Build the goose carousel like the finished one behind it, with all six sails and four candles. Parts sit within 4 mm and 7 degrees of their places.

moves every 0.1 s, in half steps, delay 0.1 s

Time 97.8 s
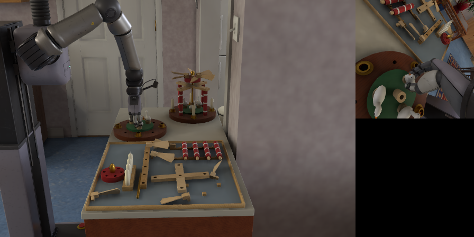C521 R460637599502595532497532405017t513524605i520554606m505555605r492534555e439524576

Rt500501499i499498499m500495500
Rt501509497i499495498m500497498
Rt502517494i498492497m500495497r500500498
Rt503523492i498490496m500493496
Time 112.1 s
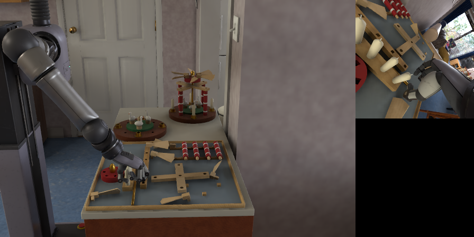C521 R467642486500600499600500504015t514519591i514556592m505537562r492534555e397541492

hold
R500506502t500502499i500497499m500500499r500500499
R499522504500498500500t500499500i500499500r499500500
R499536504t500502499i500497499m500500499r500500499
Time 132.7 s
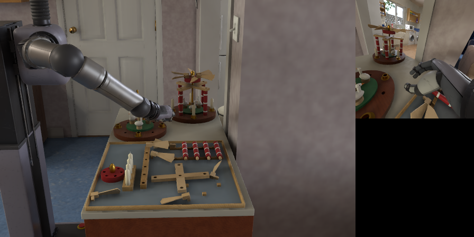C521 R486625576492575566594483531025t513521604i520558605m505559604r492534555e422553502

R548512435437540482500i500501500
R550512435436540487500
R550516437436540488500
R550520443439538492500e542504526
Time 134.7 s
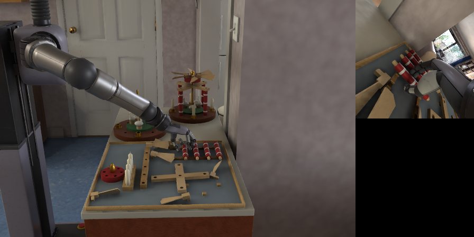C521 R505645553521598501598479503029t513518604i520561605m505560605r492534556e429564508

Rt500505500i500495500m500496500
Rt500505500i500495500m500496500
Rt500504500i500495500m500496500
Rt500504500i500495500m500496500
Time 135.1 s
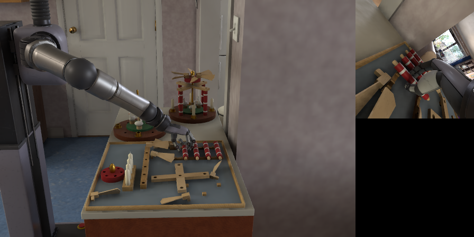C521 R505645553521598501598479503020t513523604i520556605m505556605r492534556e429564509

Rt500504500i500495500m500496500
Rt500502500i500495500m500496500
Rt500502499i499498499m500499499
Rt501511497i499495498m500497498r500500498
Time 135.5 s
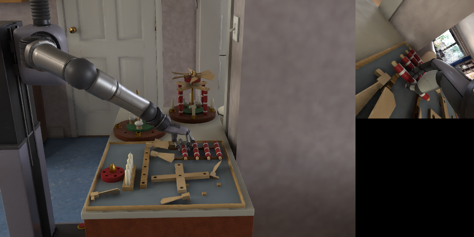C521 R505645553521598501598479503015t513524605i521552606m505552605r492534556e429564509

Rt502518494i498493497m500494497
Rt502521493i498491497m499492497r500500497
Ri498490497
Rt502519493r500500498
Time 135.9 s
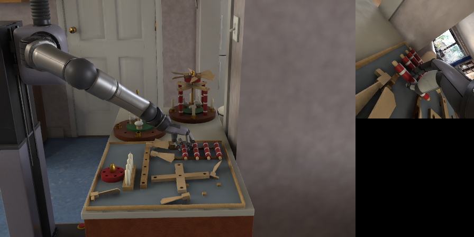C521 R505645553521598501598479503012t513527604i519552605m505552604r492534553e429564509

Rm500492497r500500498
Rr500500498
hold
Rr500500498
hold
R498496502
R497478507502498502500t502518493r500501498
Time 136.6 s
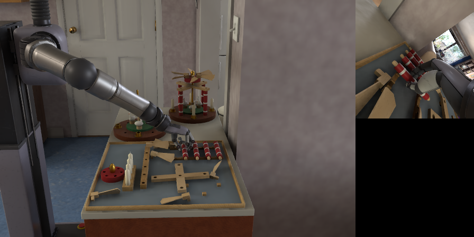C521 R505645553521598501598479503012t513527604i519552606m505552605r492534549e429564509

R495458513509496502500
R482450534523486503500
R471456559540476506500e472490475
R461464579555466509500r500501499
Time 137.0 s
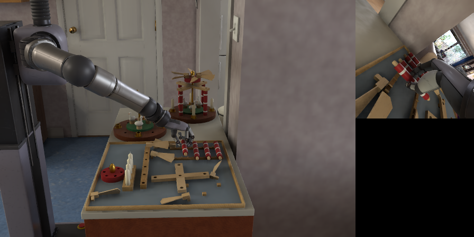C521 R505640556520598506598480504012t513527604i519552606m505552605r492535548e428561507

R459464588562462512500
R458464592562460516500
R458460594561460520500
R460456596560462524500
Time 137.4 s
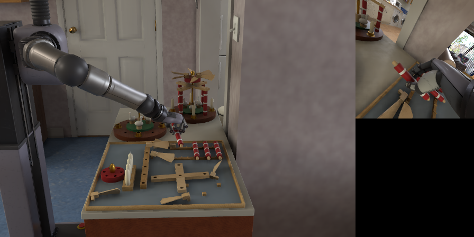C521 R497634571508591541597483519012t513527604i519552606m505552605r492536547e425560504

R462454593559462527500
R460454596557462529500
R460456596555462532500
R459462598554460536500
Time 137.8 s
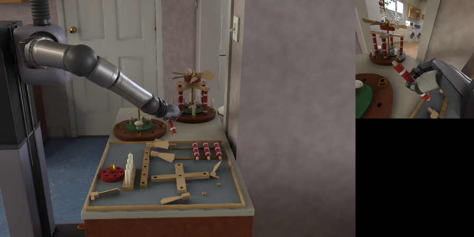C521 R490626588483571569593488535012t513527604i519552606m505552605r492536547e432554510

R459468600551460541500
R458480603550460543500
R460488602546462546500
R459500600544462546500
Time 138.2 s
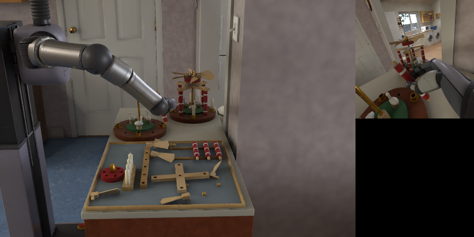C521 R482620604453540578584495554012t513527604i519552606m505552605r492536547e441557522

R460510596540464545500
R467528576530472535500
R478540551519482523500
R489536525
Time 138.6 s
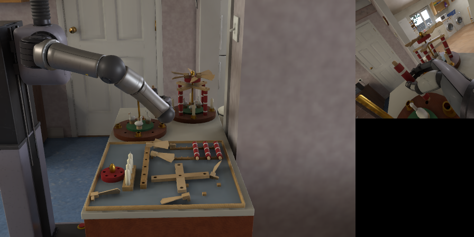C521 R475620620430507571571501570012t513527604i519552606m505552605r492536547e447569538

hold
hold
hold
R498500500500500500500
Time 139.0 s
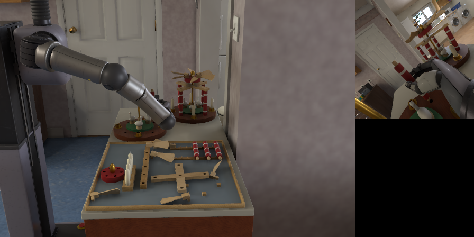C521 R474624623427501569569501573012t513527604i519552606m505552605r492536547e447576544

hold
hold
Rt501518493
R500500500
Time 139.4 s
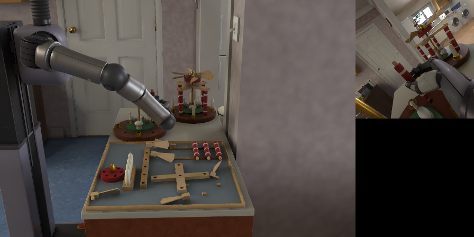C521 R474625623427500569569501573012t513527604i519552606m505552605r492536547e447576544

R500504498502500502500
R500506498
R500508500
hold
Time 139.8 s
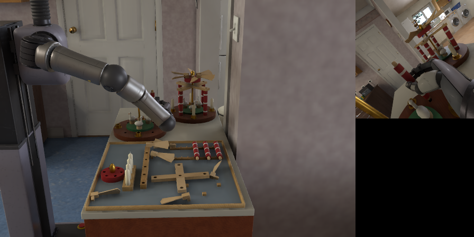C521 R474625622427499569569501573012t512527604i519552605m505552605r492536547e446577544

R498506502
hold
R498504500
R498504500
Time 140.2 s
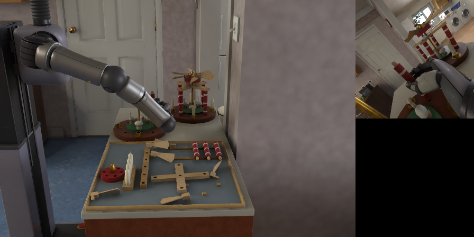C521 R474627622427499569569501573012t512527604i519552605m505552605r492536547e446578545

R498506500
R498508502
R498510502
R498512502
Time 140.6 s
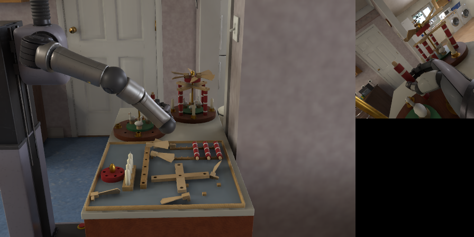C521 R474628622427499569569501573012t512527604i519552605m505552605r492536547e446579545

R498512502
hold
hold
hold
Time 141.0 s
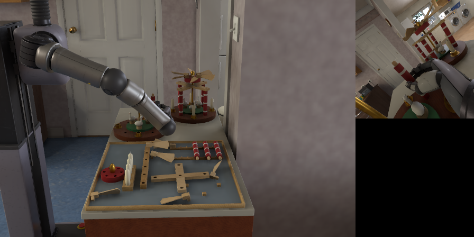C521 R474629622427499569569501573012t512527604i519552606m505552605r492536547e446581546

Rt501514495i499492497m500493497
Rt500505499i500497499m500497499
Rt500499500i500501500m500501500
R498500500t500498500i500502500m500502500
Rt500498500i499503500m500503500
Rt500497500i500504500m500504500
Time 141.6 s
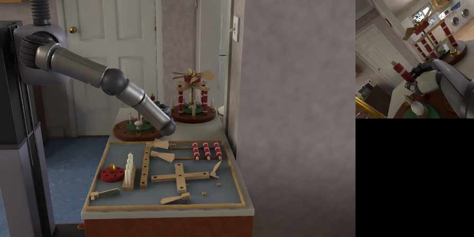C521 R474630622427499569569501573017t512525604i520554606m506554605r492536547e446581547

Rt500494500i500507500m500506500r500499504
hold
Rr500500505
Rr500499505
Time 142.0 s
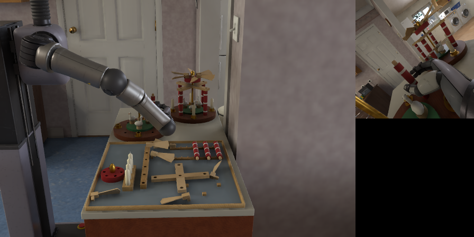C521 R474630622427499569569501573028t512519604i520560606m506560605r492535550e446581546

R500498500r500499504
R510490490r500499503
R524482477498500498500i500499500
R536478456492506491500
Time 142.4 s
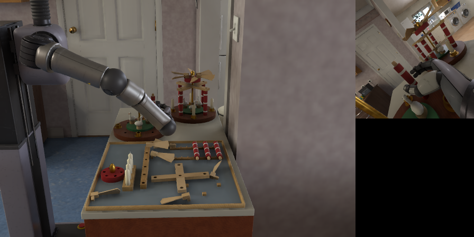C521 R475629621427499569569501573029t512519604i520561606m506560605r492534555e446581546

R543478440486514482500
R542484426476524470500
R540490418468530462500
R538494415460534455500
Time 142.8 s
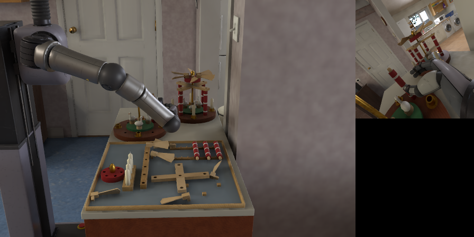C521 R482627611435514575575500566029t512519604i520560606m506560605r492534555e446575540

R537496413458536455500
R535498413454538456500
R536498415453538461500
R536498417450536463500
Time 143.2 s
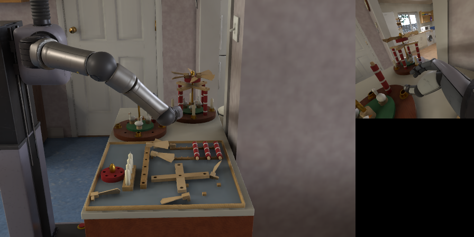C521 R490627596460547579587492549029t512519604i520560606m506561605r492534555e442563524

R537498419448536466500
R537500419447536468500
R537500419445538472500
R537502421442538475500
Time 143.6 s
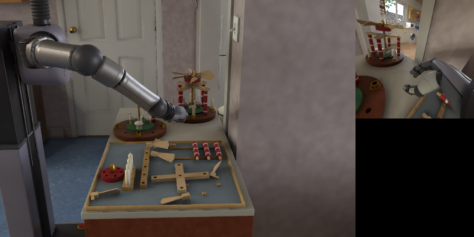C521 R498628582488575566594486532029t512518604i520560606m506561605r492534555e434555513

R539502421440538477500
R539502423439538482500e482498483
R539502423440538486500
R540506427440536488500
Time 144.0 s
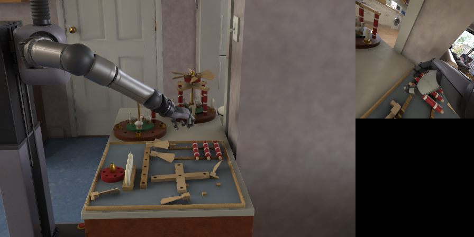C521 R505629567511593536597482516029t512518604i520560606m506561605r492534555e429554508

R541512428443534489500
R534528448456526493500
R524540469473518495500
R514536487
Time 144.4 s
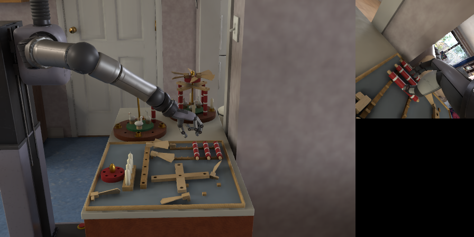C521 R512633555520598504598480504029t512519604i520560606m506561605r492534555e432553511

R505520497
hold
hold
hold
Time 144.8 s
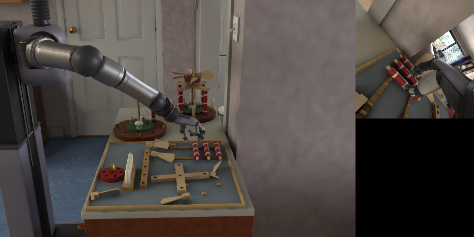C521 R514637554521598501598479502029t512518604i520560606m506561605r492534555e434556513

R503516504
R507532503
R509546502
R509544502
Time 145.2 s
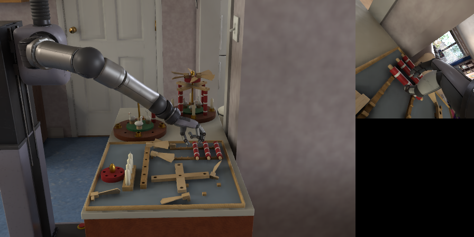C521 R514640554521598501598479502029t512519604i520560606m506561605r492534555e435557514

R505530503
R502514502
hold
Rt500504500i500495500m500496500
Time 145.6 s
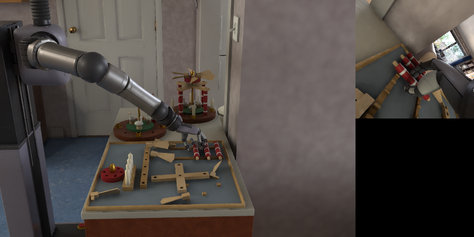C521 R515645554521598501598479502029t512519604i520560606m506561605r492534555e436561516

Ri500494500
Rt500504500i500494500m500496500
Rt500504500i500494499m500496500
Rt500504500i500494499m500496500
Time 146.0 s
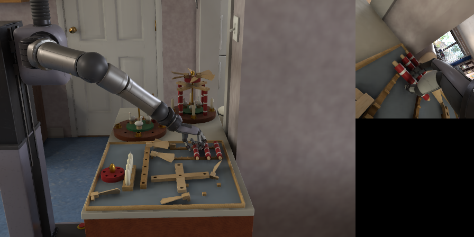C521 R516645554521598501598479502020t512523604i520554606m506556605r492534555e436561516

Rt500504500i500495500m500496500
Rt500499500i500501500m500496500
Rm500496500
Rt500503499i500498499m499500500
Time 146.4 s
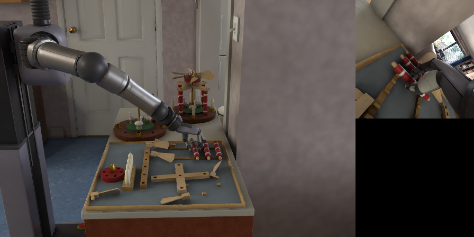C521 R515645554521598501598479502016t512523605i520552605m506552605r492534555e436561516

Rt501511498i499494499m500498499r500500499
Rt502518495i499490498m500495497r500500497
Rt502521493i498489497m500491496
Ri498489496
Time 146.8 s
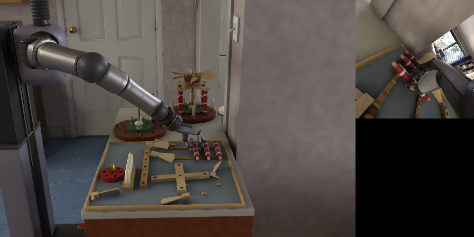C521 R515645554521598501598479502013t512526604i520550606m506551605r492534553e436561516

Ri498488496m499491496r500500498
R498500502r500500498
Rr500500498
hold
Rr500500498
hold
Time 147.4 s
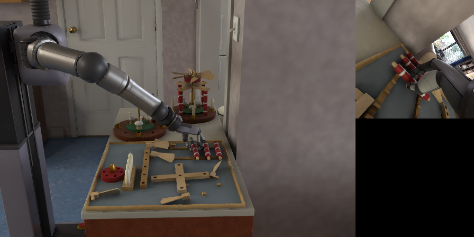C521 R515645554521598501598479502012t512526604i520550606m505551605r492534549e436561516

hold
R495476505502498502500r500501499e494488491
R488456513507496507500e488470482
R468442533524490516500
R444444556540484527500t503520493r500501499
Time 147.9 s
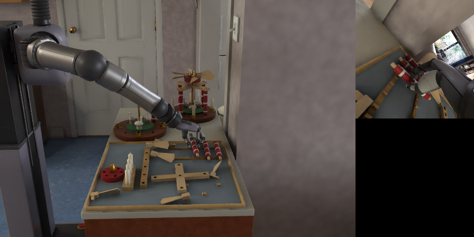C521 R514641555519598504598481503012t512526604i520550606m505551605r492535548e436560515

R427450574552478532500
R421454581558476535500
R423458583564478532500
R425460581567484529500
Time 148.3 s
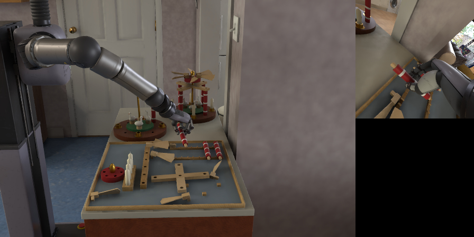C521 R502633568498594533599498513012t512526604i520550606m505551605r492536547e433549513

R428466576570490524500
R429470572571494520500
R430476567573498516500
R435476562573506510500e472570451
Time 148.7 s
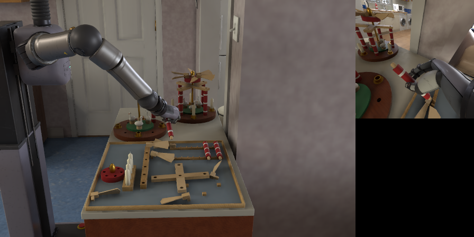C521 R489627582483572567598505519012t512526604i520550606m505551605r492536547e434542515

R442476555573514506500e465586448
R448476547570524502500
R454480536566534501500
R459484527559542500500
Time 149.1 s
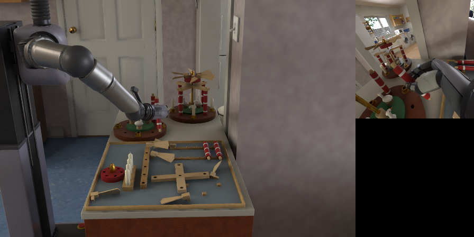C521 R479622592488537592599502512012t512526604i520550606m505551605r492536547e428555507

R467490517553550499500t504520493i498488495m499492497r500501499
R471500510545552501500
R480520504531542502500
R486538503519528502500
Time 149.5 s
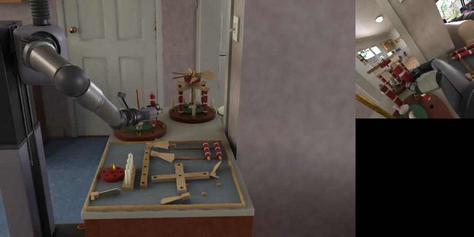C521 R475619594516507599599502484012t512525604i521549606m505551605r492536547e424568504

R493534504
hold
hold
hold
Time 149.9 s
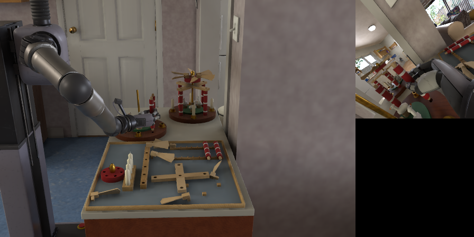C521 R474624595524501597597504476012t512525604i521549606m505551605r492537546e425575507

R498498502500500500500
R500500502
R500504500502500502500
R502508498505500503500
R502508498
R502508500
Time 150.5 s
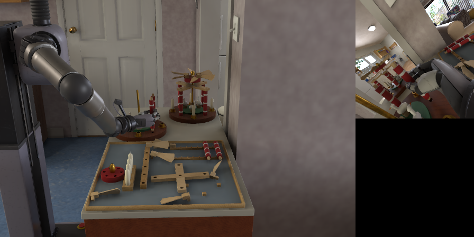C521 R474625594524500597597505476012t512525604i521549606m505551605r492537546e425575507

R500506502
R498506502i497487495
R498504502
R498504502
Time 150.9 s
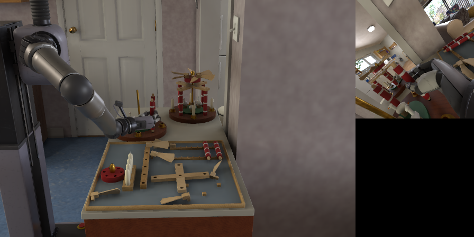C521 R474626594524499597597506476012t512525604i521549606m505551605r492537546e426576508

R498504502
R498506502
R498508502
R498510502
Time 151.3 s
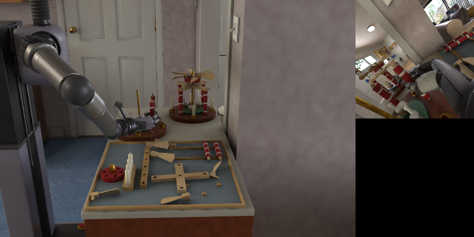C521 R474627594524499597597506476012t512525604i521549606m505551605r492537546e426576508

R500512502
R500512500
hold
hold
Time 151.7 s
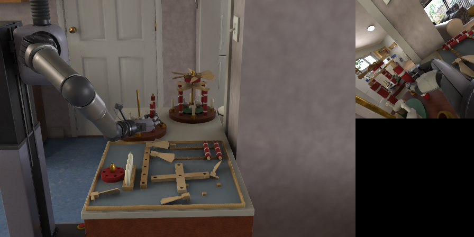C521 R474629594524500597597506476012t512525604i521549606m505551605r492537546e426578509

hold
Rt502515495i497490496m500494498
Rt501505499i499497499m500498499
Rt500499500i500501500m500501500
Rt500498500i501502500m500502500
Rt500497500i500503500m500503500
